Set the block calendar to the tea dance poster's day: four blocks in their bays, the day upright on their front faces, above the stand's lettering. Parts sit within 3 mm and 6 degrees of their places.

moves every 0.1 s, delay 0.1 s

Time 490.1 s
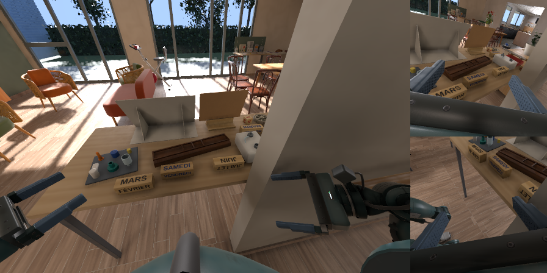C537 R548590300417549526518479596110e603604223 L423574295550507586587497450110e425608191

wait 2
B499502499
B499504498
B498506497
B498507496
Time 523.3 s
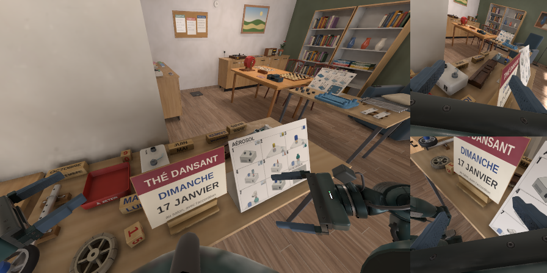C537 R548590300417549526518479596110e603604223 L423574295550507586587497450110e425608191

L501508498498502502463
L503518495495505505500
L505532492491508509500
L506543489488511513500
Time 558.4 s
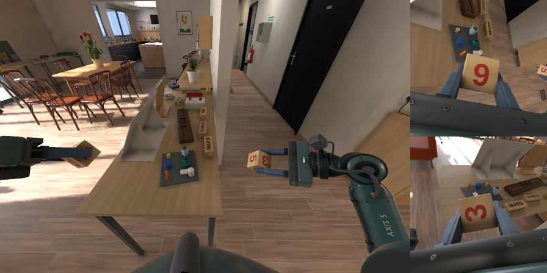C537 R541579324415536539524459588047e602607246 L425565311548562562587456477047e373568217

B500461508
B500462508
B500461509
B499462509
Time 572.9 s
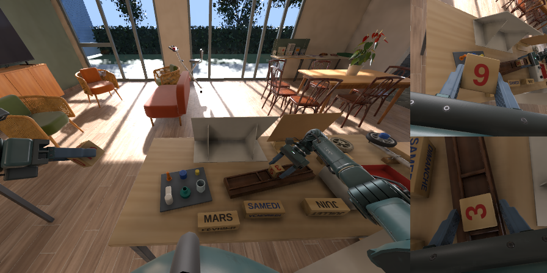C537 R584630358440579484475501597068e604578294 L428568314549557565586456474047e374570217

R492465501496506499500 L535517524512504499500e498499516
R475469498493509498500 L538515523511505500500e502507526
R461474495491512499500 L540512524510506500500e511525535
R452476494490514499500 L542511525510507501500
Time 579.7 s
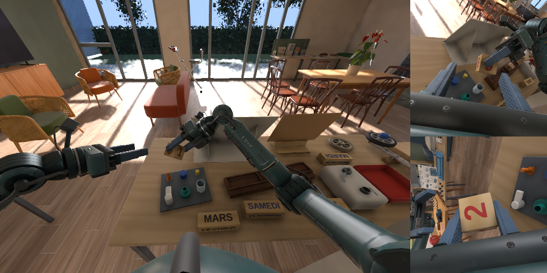C537 R477589340422560482545574551047e569590301 L452572326562535570578472444073e376575229

R550527502516484499500e531506487 L500500500
R551526503516484499500e530504486
R552524503516484500500e530502486
R553522503516484501500
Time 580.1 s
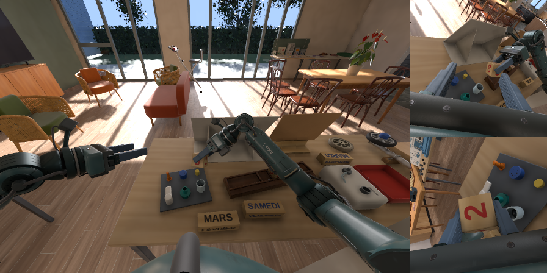C537 R499601341427565480531558576047e583592296 L452572325563535570578472444073e376575229

R554520503516484501500
R553518503515485501500
R554516503515485502500
R555514502515486502500
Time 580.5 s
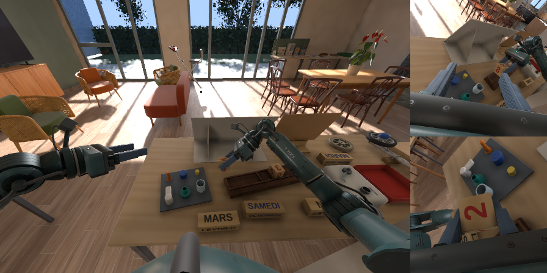C537 R522609343430568479510539592047e596591290 L452572325563535570578472444073e376575229

R556513501515486502500
R556512499514487502500e521495485
R555510498513488502500
R555509498512489502500
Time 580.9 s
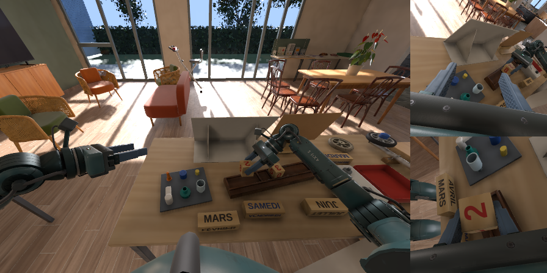C537 R546615344431570480490518598047e606588283 L452572325563535570578472444073e376575229

R554508497511490502500
R546507497510492501500
R533505497507494501500
R520503498504496500500
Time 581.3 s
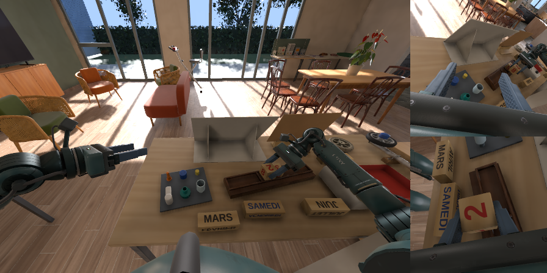C537 R569618344431571482476501597047e613584279 L452572326563535570578472444073e376575229

hold
R501500500
hold
hold
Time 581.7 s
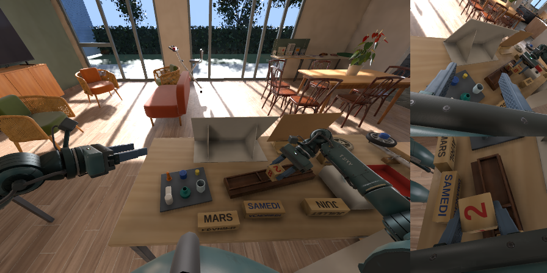C537 R571618343432571482474500597047e614584278 L452572326563535570578472444073e376575229

R498505506500500499500
R497510513501500497500
R495517521501501494500
R495521525501501493500
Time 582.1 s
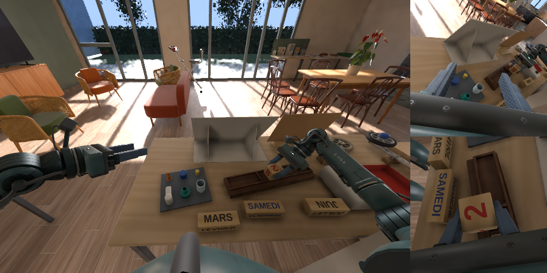C537 R570623348435574483475500597047e610584283 L452572326562535570578472444073e376575229

R496521520501500495500
R498518511501500497500
R500513504501501498500
R499509501
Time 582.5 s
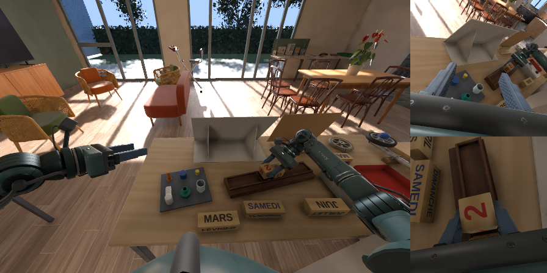C537 R569631354440578484475501597047e605585288 L452572326562535570578472444073e376575229

R497505499
R496503499
R498503499499500503500
R499504500499500506500
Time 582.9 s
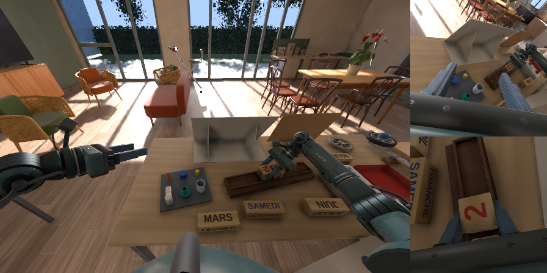C537 R568632354439577484476501597047e604585288 L452572326562535570578472444073e376575229

R500504500498500508500
R500504500498500509500
R500503500
hold
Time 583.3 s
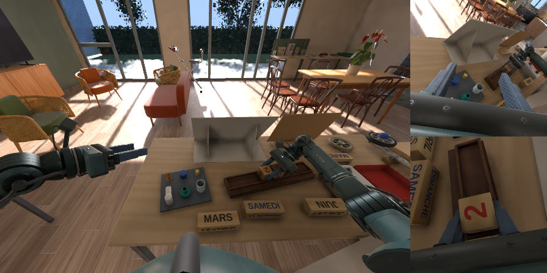C537 R568634354431570482475500597047e602586289 L452572326562535570578472444073e376575229

hold
hold
R499502500500500500521
hold
hold
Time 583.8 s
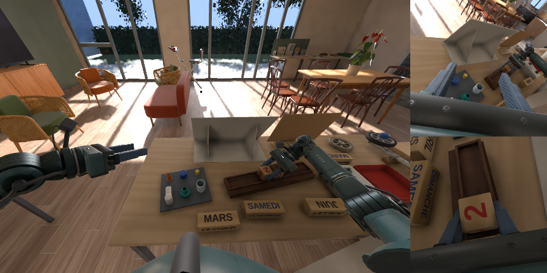C537 R568634354431570482475500597056e602586289 L452572326562535570578472444073e376575229

hold
hold
hold
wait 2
R503494500
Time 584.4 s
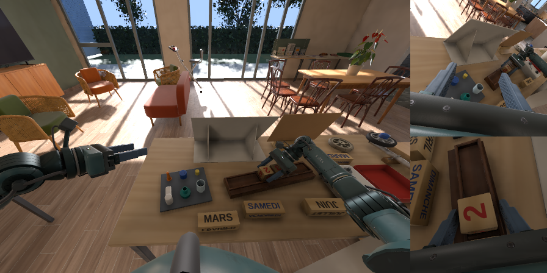C537 R568634354431570482475500597068e602586289 L452572326562535570578472444073e376575229

R506487501
R509477502
R507470502
R495470497500501499500
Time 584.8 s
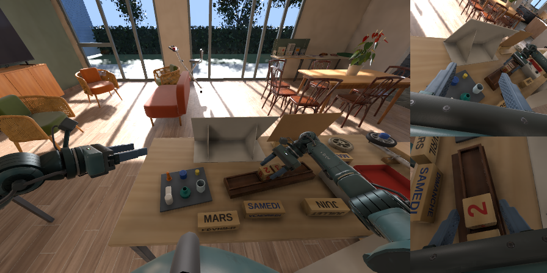C537 R571625355431570482475500597068e605583289 L452572326562535570578472444073e376575229

R479476490500501498505e508505487
R465483483500502497500e506511483
R457488479500502496500e504512483
R453492475500502496500
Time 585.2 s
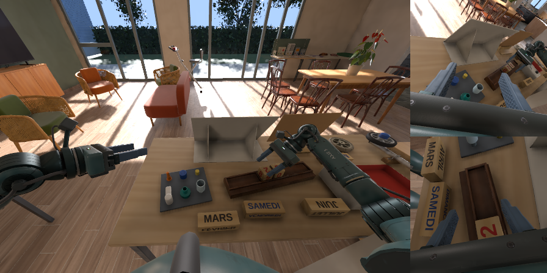C537 R558617348434574484478501598073e608586283 L452572326563535570578472444073e376575229

R453494474501502496500
R455496472501503496500
R456497469501503496500
R458499467501503496500
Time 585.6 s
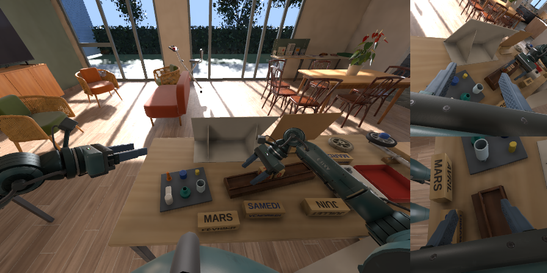C537 R538615335439578488482501598073e609590278 L452572326563535570578472444073e376575229

R459501466500503496500
R460503464500503495500e490513495
R462504463501503495500e487514496
R462506462501503495500e485515497
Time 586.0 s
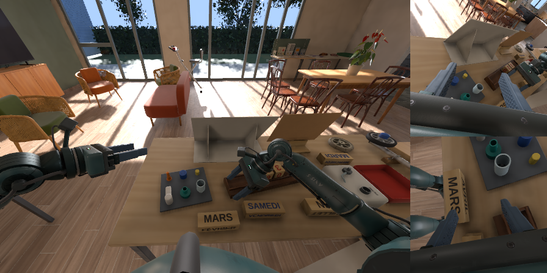C537 R521616319444583492487501599073e605595275 L452572326563535570578472444073e376575229

R464507463501503495500
R468512469500502496500
R472518476500502497500
R481519486
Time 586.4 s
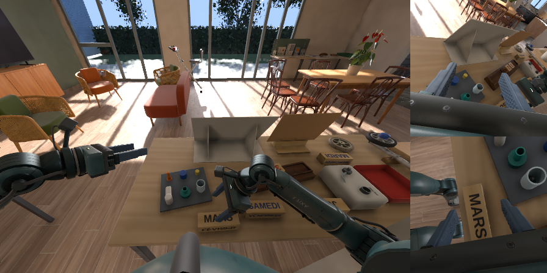C537 R508622305449586495491500600073e597601275 L452572326562535570578472444073e376575229

R490515494
R496509498
hold
hold
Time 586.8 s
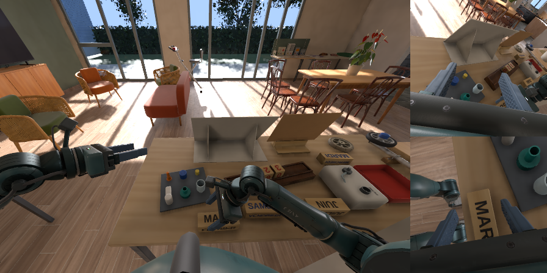C537 R505626303449586495491500600073e596603273 L452572326562535570578472444073e376575229

hold
R499506501500500499500
R496514501
R492523500
R489529500
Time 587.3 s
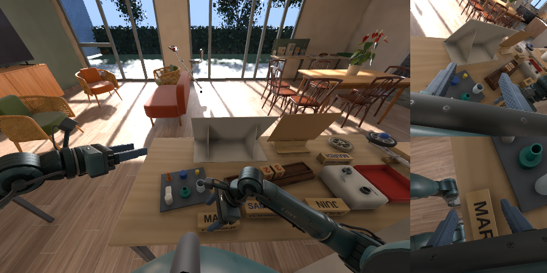C537 R503631303450587495491500600073e594604272 L452572326562535570578472444073e376575229

R488529499
R489525499
R491518500
R494511499
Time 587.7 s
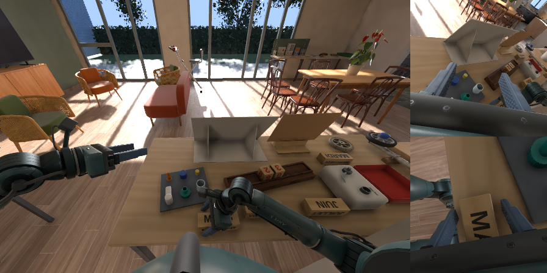C537 R499642303450587495491500600073e591607270 L452572326562535570578472444073e376575229

R497505500
R499502500
hold
hold
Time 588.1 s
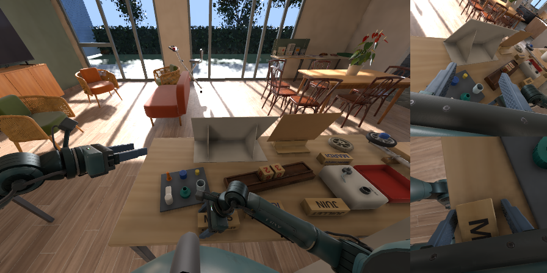C537 R497644303450587495491500600073e590608270 L452572326562535570578472444073e376575229

R500500500500500500460
R500500500500500500460
R500500500500500500460
R500500500500500500460
R500500500500500500460
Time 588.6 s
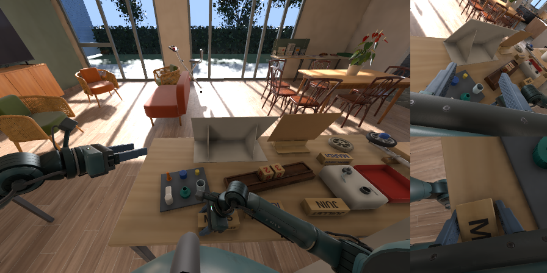C537 R497644303450587495491500600048e590608270 L452572326562535570578472444073e376575229

R500500500500500500490
R500497500500500500490e498502498 L503501501499500500500
R500491500500500500490 L508501503497499499500
R500480501500501500500 L517502506492497497500
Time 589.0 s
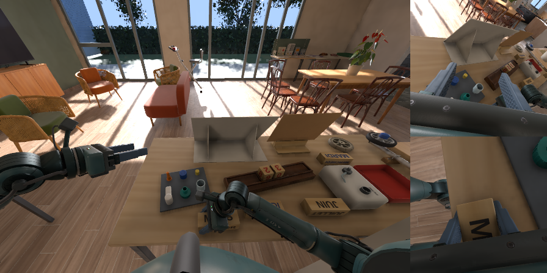C537 R497642303450587495491500600048e590608269 L454572326562536569578470445073e377577232

R501469503500502500500 L528505508487495495500
R502462510498506502500 L537505510484492493500
R504460519495511506500 L542503509482489493500
R505460527493516509500 L542502508482488494500
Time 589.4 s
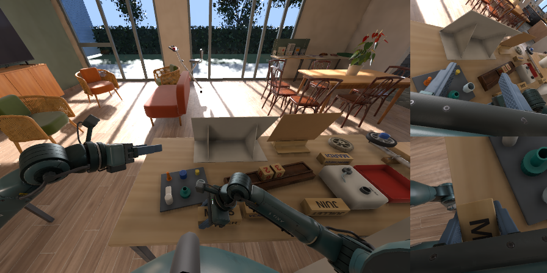C537 R498629306448585497498502600048e590606274 L467574330560544567579455459073e389588251

R507462534492520511500 L538500508485489495500
R507464537492521512500e498499503 L530500507489491496500
R507465538492522513500 L520502506494495497500
R507466538492523513500 L510502505498498499500
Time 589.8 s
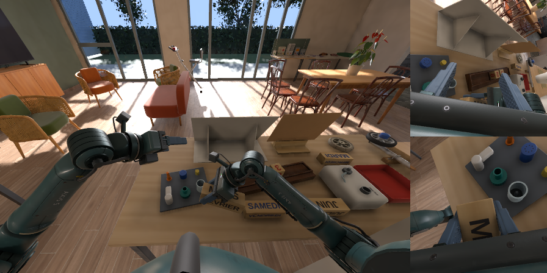C537 R500613321434575504525517595048e589605276 L481574333553553566580443481073e402592267

R508466538491523512500 L503501502
R507467537491522512500
R506468537492522512500
R505470537492523512500e485501509
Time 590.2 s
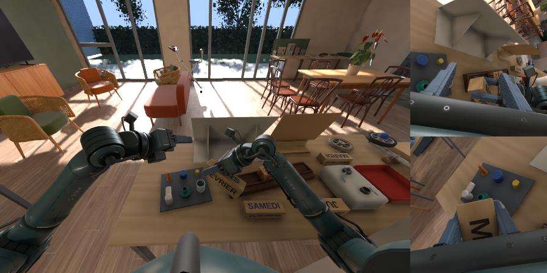C537 R503599337425563519550536579048e586604280 L483575334553554566580443482073e403592268

R503472536491523513500
R500475535491522513500
R497477534492522512500
R493480532492523512500
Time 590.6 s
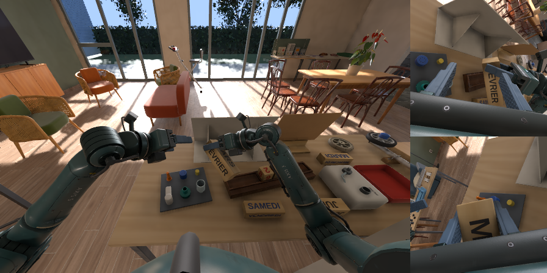C537 R504587353423553536563556553048e578604284 L483575334553554566580443482073e403592268

R488484531491523512500
R483489529491522512500
R477494525492522512500
R477498519493518510500e462503500
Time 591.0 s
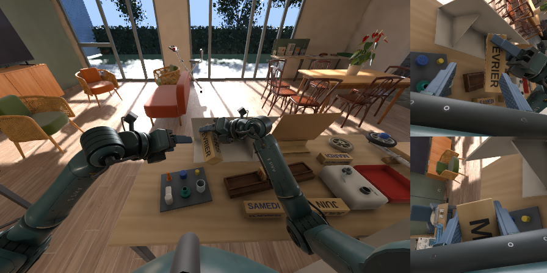C537 R497581366430545555564573522048e564605287 L483575334553554566580443482073e403592268

R480500513495513507500
R487501507497508504500
hold
hold
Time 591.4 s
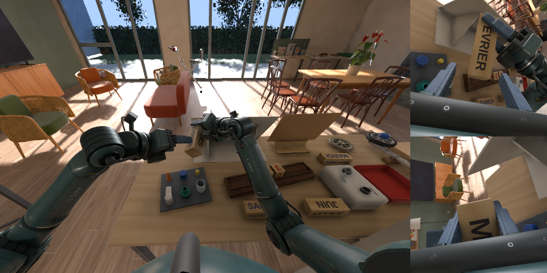C537 R490581371436543563560580506048e555605286 L483575334553554566580443482073e403592268

R500500500
hold
hold
L504504504499500499500
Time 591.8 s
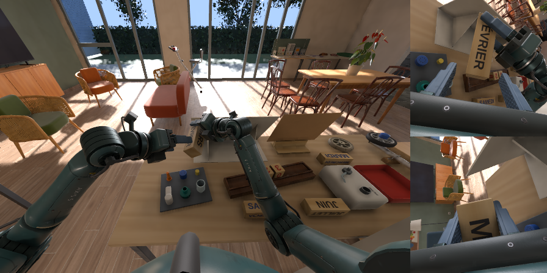C537 R490581371436543563560580507048e555605286 L483575334553554566580443482073e403592268

L508508508
L513512512
L516515515499501500500
L517515516
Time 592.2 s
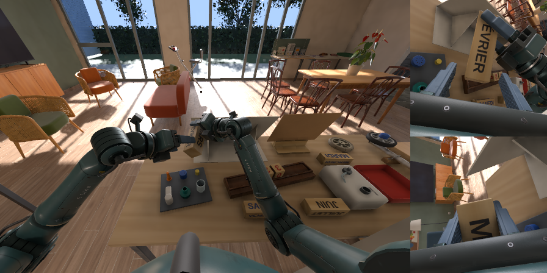C537 R490581371436543563560580507048e555605286 L488579339554554565579442483073e408594270

L514514515
L510510512
L506506508
L503503504
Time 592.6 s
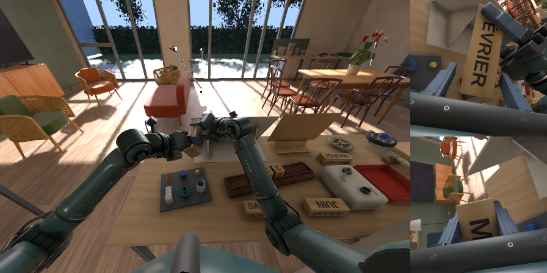C537 R490581371436543563560580507048e555605286 L492584344554554564579442482073e412595272

hold
hold
L500500499500500500460
L500500499500500500460
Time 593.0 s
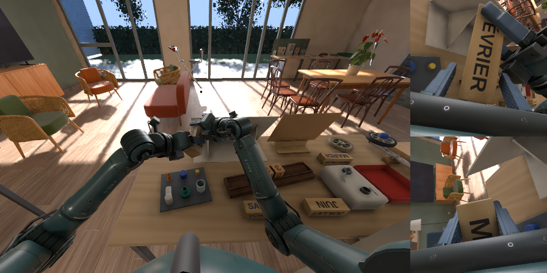C537 R490581371436543563560580507048e555605286 L493584345554554564579442482073e412595272

L500500500500500500460
L500500500500500500460
L500500500500500500460
L500500500500500500490
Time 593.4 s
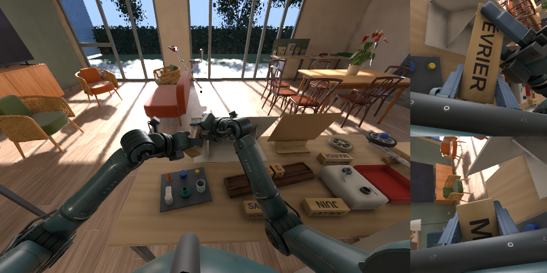C537 R490581371436543563560580507048e555605286 L493584345554554564579442482048e412595272

L500500500500500500490
L500500500500500500490
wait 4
R500500500499500500520
hold
hold
R500500499500500500500
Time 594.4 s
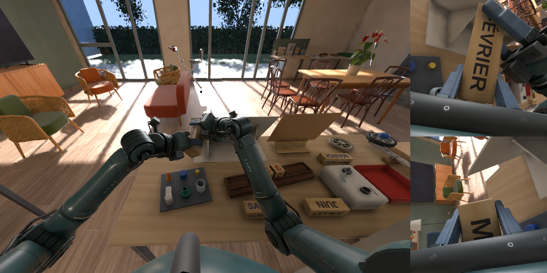C537 R490581371436543563560580506067e555605286 L493585345554554564579442482048e412595272

hold
hold
R502499498
R506497495
